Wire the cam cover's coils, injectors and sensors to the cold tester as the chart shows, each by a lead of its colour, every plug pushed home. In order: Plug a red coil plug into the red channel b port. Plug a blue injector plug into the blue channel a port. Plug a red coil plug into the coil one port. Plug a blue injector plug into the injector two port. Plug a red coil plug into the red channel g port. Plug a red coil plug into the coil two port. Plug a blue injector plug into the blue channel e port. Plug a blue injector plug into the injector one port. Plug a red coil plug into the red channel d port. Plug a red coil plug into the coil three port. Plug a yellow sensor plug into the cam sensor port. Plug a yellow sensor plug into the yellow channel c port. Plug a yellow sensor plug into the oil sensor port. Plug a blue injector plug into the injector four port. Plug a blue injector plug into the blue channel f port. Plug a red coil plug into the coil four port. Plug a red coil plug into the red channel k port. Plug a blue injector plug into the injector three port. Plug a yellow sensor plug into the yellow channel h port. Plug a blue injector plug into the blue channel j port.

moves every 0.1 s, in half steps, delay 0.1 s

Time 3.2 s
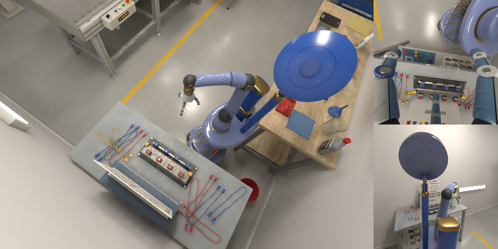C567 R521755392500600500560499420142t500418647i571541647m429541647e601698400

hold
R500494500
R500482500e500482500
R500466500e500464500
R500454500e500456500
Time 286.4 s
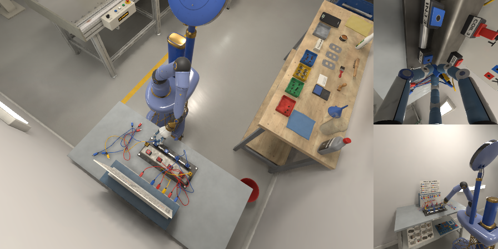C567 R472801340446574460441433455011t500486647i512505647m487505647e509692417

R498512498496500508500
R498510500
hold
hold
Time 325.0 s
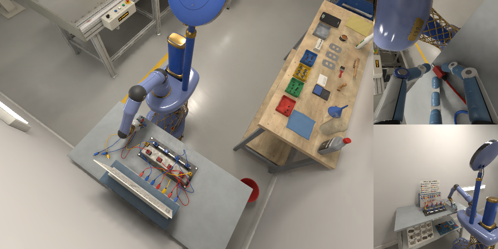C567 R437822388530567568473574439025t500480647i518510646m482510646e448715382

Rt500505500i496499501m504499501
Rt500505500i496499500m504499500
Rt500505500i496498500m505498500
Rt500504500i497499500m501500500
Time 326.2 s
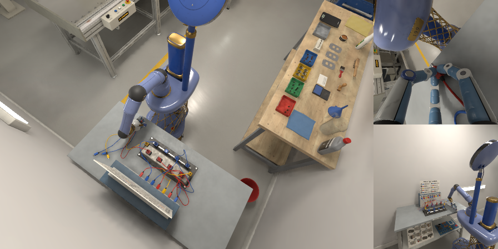C567 R437820388529567568473574438005t500494643i512504645m488504645e448713383

R510448494492472504500
R520442488488458506500m530487477
R530434484486450508500i470487477
R540434476486446508500
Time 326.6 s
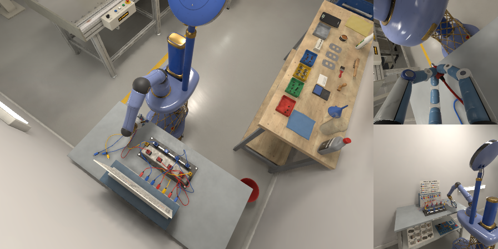C567 R438808386513572568485569429004t500495643i512504645m488504645e456702390

R544436473488444506500
R544436471490444506500
R540436470490444506500
R536436472492444506500
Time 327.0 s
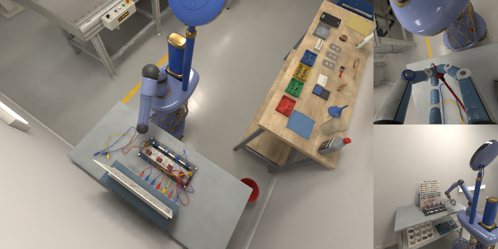C567 R447794381482579558513561422004t500495643i512504645m488504645e469690402

R536434472492444506500i469488477m531488477
R532434470492444506500
R528436468494444506500
R521444458496444506500
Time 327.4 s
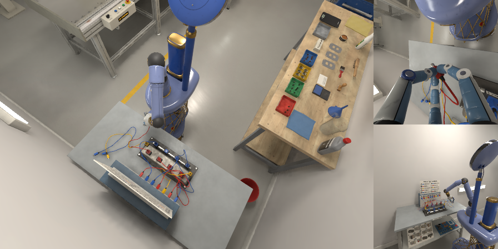C567 R453780374457581539543556430004t500495643i512504645m488504645e475683415

R513452446496444508500
R503464436496444508500t500514491i469488476m532488476
R495476432498442508500
R485488430498442510500
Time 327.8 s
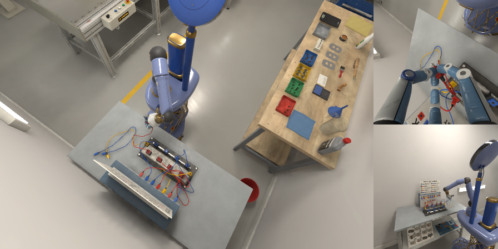C567 R456769362441580515566557451004t500495643i512504645m488505645e477681421

R479496430498442510500
R475504432500442510500t500513492i468488476m532488475
R471510432500444512500
R469514432500444512500
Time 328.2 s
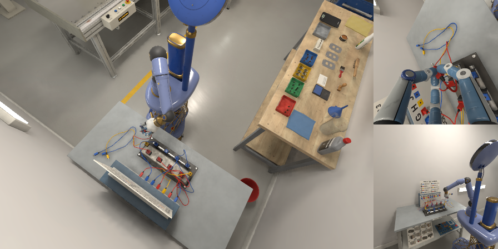C567 R452768346435575488576563483004t500495643i512504645m488505645e476681422

R467516434500442512500
R465516436502442512500
R465516436502444514500t500512493i468489475
R465516436502444516500
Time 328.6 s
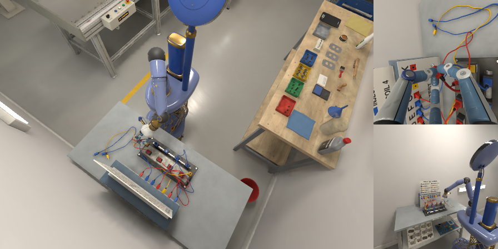C567 R445770330439570462570570516004t500495643i512504645m488505645e474681420

R465516438504444516500
R465516444504450514500e492510476
R467514450502456514500t500511493i468489476m532489475
R473512456502466512500
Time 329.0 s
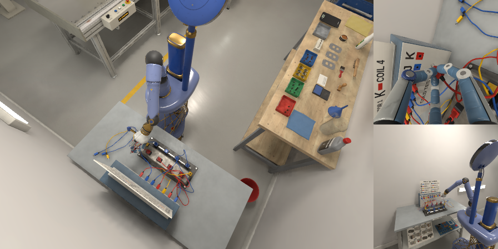C567 R438773315451565442549576543004t500495643i512504645m488505645e472683415

R472512462502476508500t500510494i469490477m532489476
R474510464500486504500
R476508470
R486504482
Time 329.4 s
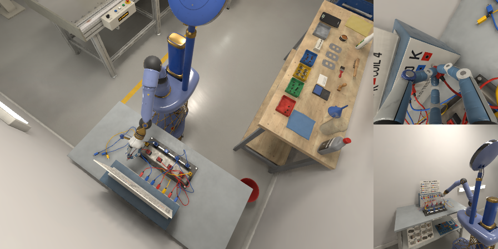C567 R433776306458562434534578552004t500495643i512504645m488505645e470686409

hold
Rt500509495i468490476
hold
R498500500
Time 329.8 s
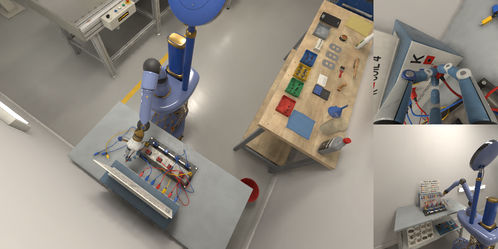C567 R431776303458562434534578552004t500495643i512504645m488505645e469687407

R494500496496502502500t500509495i469491478m531490477
R492500492494502504500
R492500490496502502500
R494500492t500508496
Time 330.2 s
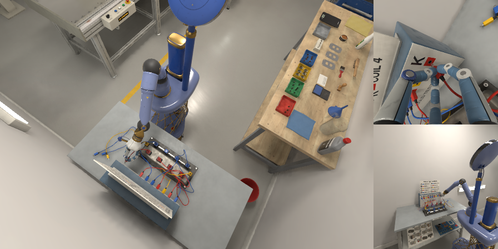C567 R430776302457560433533580550004t500495643i512504645m488505645e469688406

R496498496
hold
hold
hold
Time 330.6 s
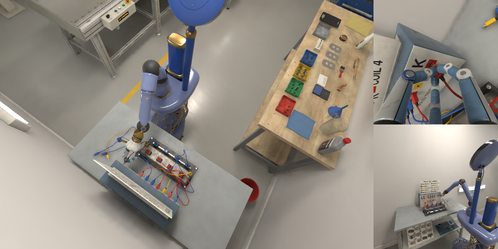C567 R429776301457560432534580549004t500495644i512504645m488505645e468688405

Rt500507496i469492479m531491478
hold
R500500498
R500500496t500506497m530491478
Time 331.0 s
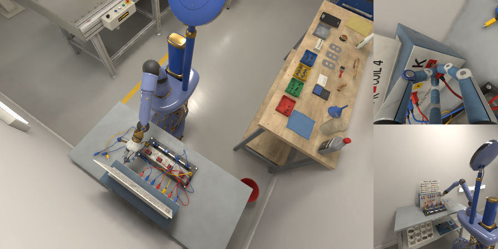C567 R429776301457560432534580549004t500495644i512505645m488505645e468688405

R498500494i470493479
R494500490
R492500488t500505497
R490498486
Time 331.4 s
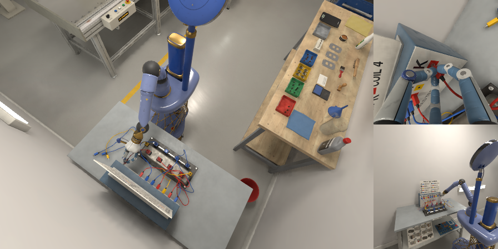C567 R429776299457560433534580549004t500495644i512505645m488505645e468689404

R488500484
R488500482i469492478m531490477
R488500482t500506497i467490476m532489475
Ri466489474m534488473
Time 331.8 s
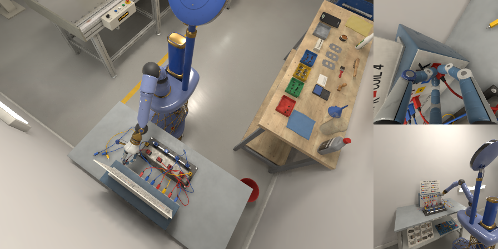C567 R427776297457560433534580550004t500496643i512506645m489506645e468690402

Rt500506497
hold
Rm533487474
R494500492t500503499i480492488m520492488
R496500496t500501500i498499499m502499499
R498500498t500499500i501500500m499500500
R500502502t500498500i501501500m499500500
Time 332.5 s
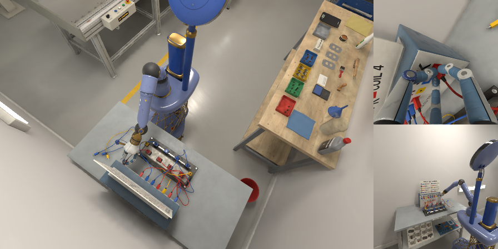C567 R427776297457560433534580550005t500496643i512507646m488507645e468690402

R502502504t500497500i501501500m499500500
Rt500497500i501501500m499501500
R504496508t500486502i507505500m494505500
R510486516t500480503i511507500m487509500
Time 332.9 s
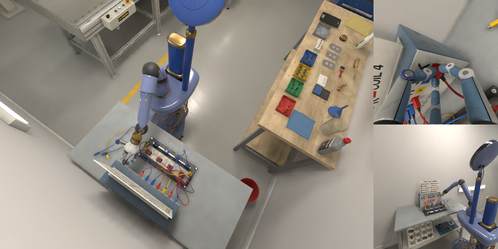C567 R427776298457560433534580549010t500493643i514508646m485507646e468690403

R514474528i509506501
R511468542500504500500t500490502i505503501m494503501
R493468546498512498500m500500501
R465476542498522496500
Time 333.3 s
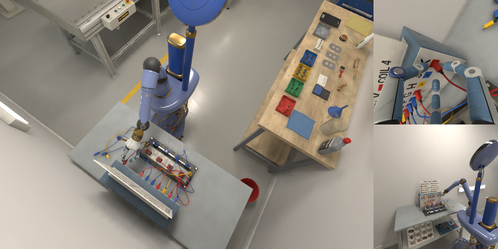C567 R430771304456559433534580549039t500474646i524514646m474515646e469686409

R436488533498530494500t500499500
R412496529496538494500
R404506527496542494500
R406520523498542492500
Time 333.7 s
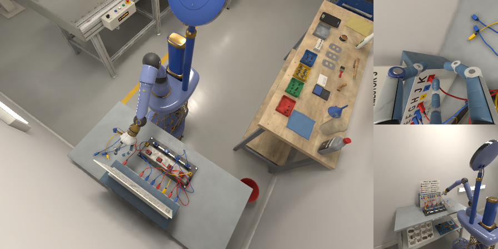C567 R417768312445560442547580538039t500472646i524514647m476514647e468684412

R414540521498542492500
R428564519500542492500
R442582515500542492500
R454592509500542492500
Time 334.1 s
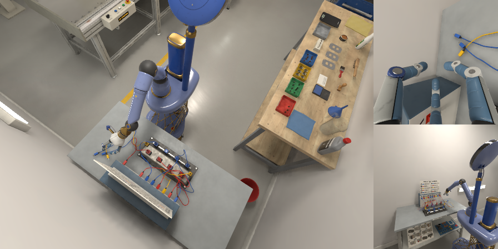C567 R398777317433563461561577520039t500472646i524514647m476514647e463690403

R460594508502542492500
R462596506504542492500
R468590506504538492500
R474578504502530492500
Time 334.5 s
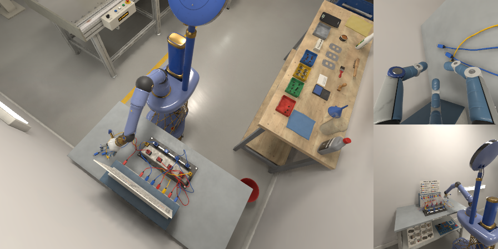C567 R388798320429568484569572500039t500472646i524514647m476514647e458704387

R480562502500520494500
R482552502500512496500
R488538500
R494518500500500500500
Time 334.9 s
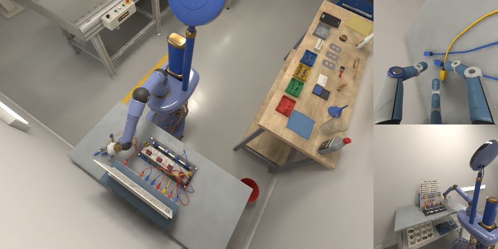C567 R383813321430572498571569488039t500472646i524514647m476514647e453717379

hold
hold
R478506498504500490500t500502500i498499500m502498500
R458514497508498482500t500505500i495498500m505497500
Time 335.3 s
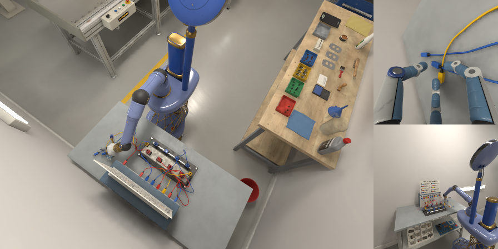C567 R383815321430572498571569488039t500472646i524514647m476514647e452718378

R460520498506496478500
R478522500504498480500t500504500i496498500m504498500
R492520500t500505498i493496497m507496497
R498518498502496498500t500501500i499499500m501499500
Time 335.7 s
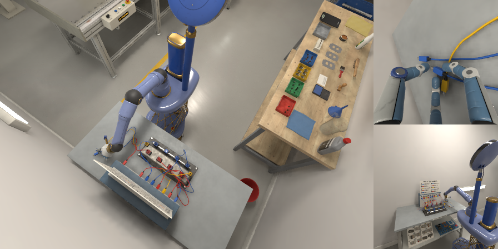C567 R376819320441581501581559492029t500477646i520512647m480511647e440723380

R500510500502478504500
R500504502502462508500t500499501m498502501
R500502504502454508500i503503502
R502502502504454506500i504503502m499502500
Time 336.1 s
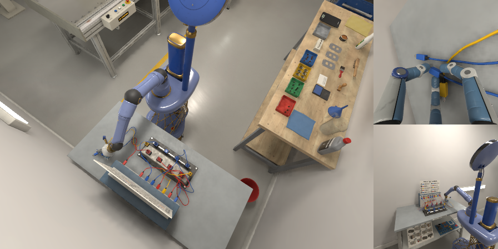C567 R376821320440580494580560505024t500478646i516509645m482510646e441721381

R502502502502470504500i504504502
Ri505504503
Ri505504503
Ri505505503m500501501
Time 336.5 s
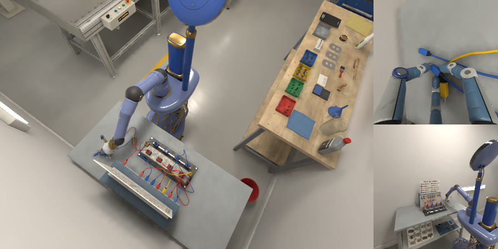C567 R376821320440578482575562523025t500478646i517509645m481511646e443717382

hold
Ri506505503m501500500
Rt500502500i502502502m502499500
Rt500505500i497499501m505497500
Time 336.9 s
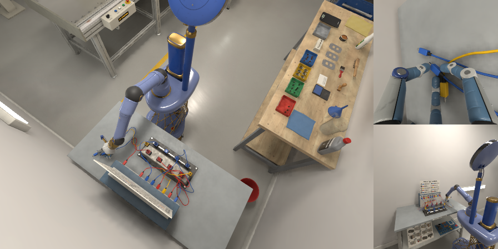C567 R376821320440578482575562523025t500478646i517509646m481511647e443717382

hold
R498504500t500505500i496499500m505497499
Rt500505500i496498500m505497499
Ri498500500m501500499
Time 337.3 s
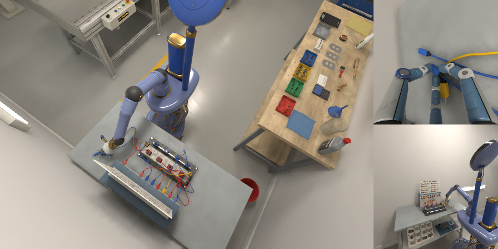C567 R376821320440578482575562523017t500483646i514507646m485508647e443717382

Rt500505500i500502500m501500500
Rt500501499i497500499m504499498
Rt500510494i485493492m516492491
Rt500519489i474487483m527485482
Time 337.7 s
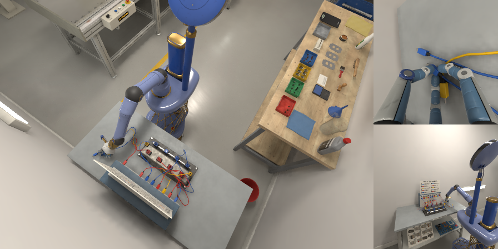C567 R376822320440578482575562523013t500488646i513506646m485508647e443717382

Rt500523485i468484475m532483475
Ri469485476
Rt500519487
hold
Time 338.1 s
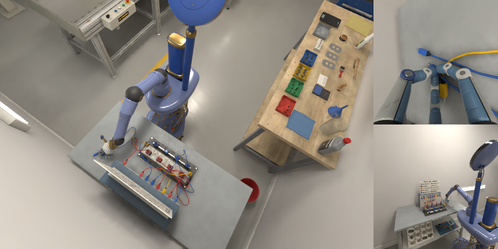C567 R376821320440578482574563523005t500493643i511503645m488504645e443717382

hold
Rt500516490i472488479m529486479
Rt500504497i485495490m517493490
R500500502t500489502i502504499m499503499
Rt500483503i509509501m492508501
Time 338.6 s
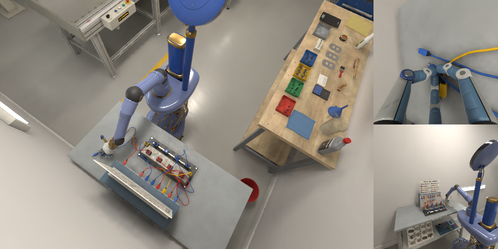C567 R376821320440578482574563523006t500493643i512503645m487504645e443717382

R500500500t500482504i510510502m491509501
Rt500489502i510509502m491508501
Rt500497501i507506502m496503501
Ri505505501
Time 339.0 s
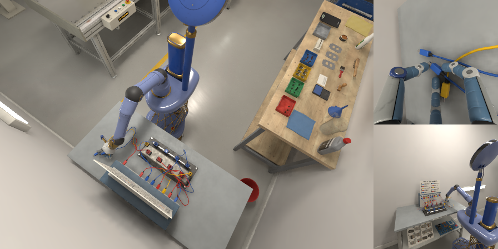C567 R376821320440578482575563523032t500475646i520512646m479512646e443717382

R500500500
R500498500t500501500
R498494500i503504502
R498492500
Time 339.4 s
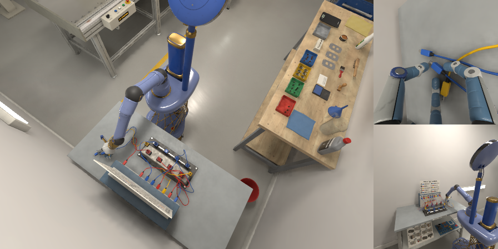C567 R376821320440578482575562523034t500476647i523514646m479512647e443717382

R496490498i501501501m501500500
R492490498i499499500
R492492498i497497499m501499500
Ri497497499
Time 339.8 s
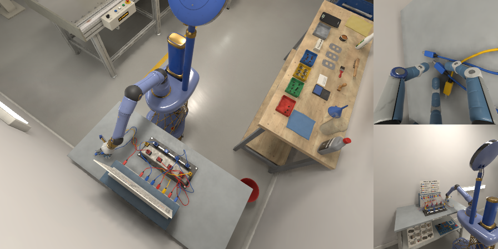C567 R375819319440578482575562523035t500476647i524515648m479513647e442716383

Ri497497499
hold
hold
hold
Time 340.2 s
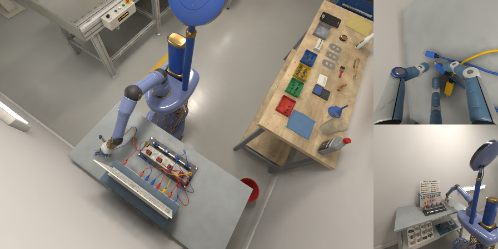C567 R374819319440578482575562523032t500476647i521512647m479512647e441716383

hold
hold
R500502506502496508500t500505500i496498500m504498500
R498504510502492514500t500504499i495497498m505497498
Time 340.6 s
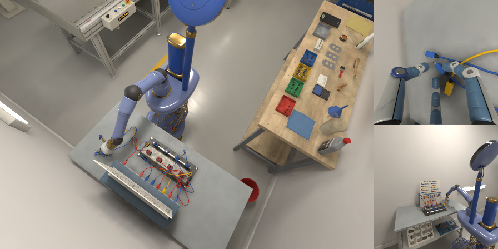C567 R374819319440578482574563523032t500476647i521512647m480512647e441716383

R498510508502492512500t500512495i485491493m515491493
R498514506500494508500t500501500i499499500m501499500
R498514502500498504500t500507498i493496497m508496497
R502512500t500510496i486493493m514493493
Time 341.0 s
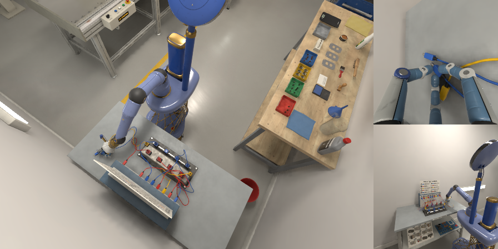C567 R374821321435573479568568528015t500484645i514507644m486506644e448718380

Rt500497502i502503502m497504502
Rt500493503i504505503m495507503
Ri505508504m493509504
Rm495508503
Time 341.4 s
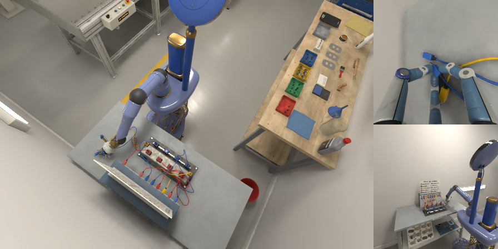C567 R374822321435573479568568527018t500483646i515508646m485507646e448719379

Ri504505502
Rm496507502
Rt500503500i499501501m500503501
Rt500505500i496498500m503500501
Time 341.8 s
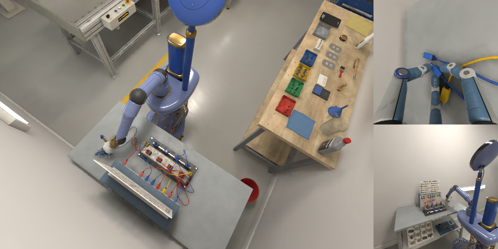C567 R374822321435573479568568527021t500481646i516509646m484508646e448719379

Rm504499501
Rt500505500i495498500m504499500
Rt500505500i499500500m500501500
Rt500503500i499500500m501501500
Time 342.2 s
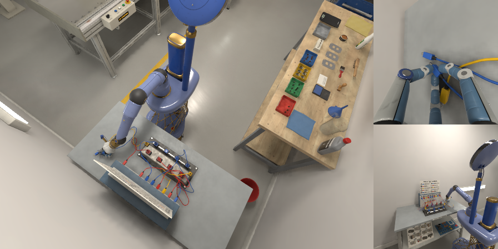C567 R374822321435573479568568528013t500487647i514507647m486506647e448719379

Rt500507497i489495495m512495495
Rt500515491i477488486m523489487
Rt500523485i469483476m531484477
Rt500520487i471485478m529485479
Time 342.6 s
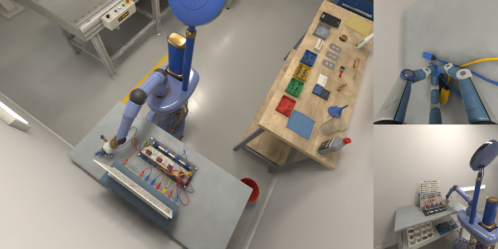C567 R374822321435573479568568528008t500491645i512505646m488504646e448719379

Ri472486480m528487480
Rt500517489
Ri473487480
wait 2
R502478502498502500500
R504454502496504498500
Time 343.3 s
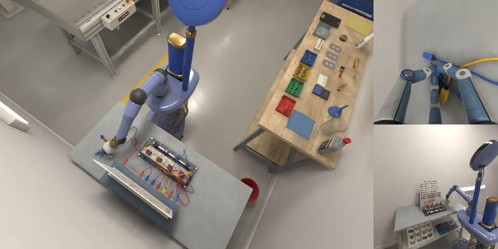C567 R374822321435573479567569527006t500492644i512504646m488504646e448719379

R506444500490512496500
R508444500482522496500
R516432502472532494500i472487479
R526420502466538492500
